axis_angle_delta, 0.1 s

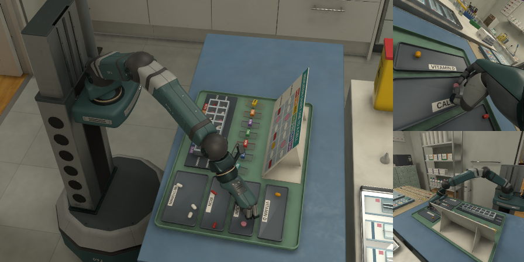R 667 -449 9, 6 3 -100, 73 -68 2, 3, tips 18 33 106, 19 59 108, 7 43 70. Base. Camera 780 -1377 1275, -19 69 -70, 97 23 -3

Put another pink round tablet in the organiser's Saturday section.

position: 0.0 0.0 1.1; gripper: 0.0; thumb: 0.0 0.1 -0.1; index: 0.1 -0.4 -0.2; middle: 0.0 0.0 -0.3
base: 0.0 0.0 0.0
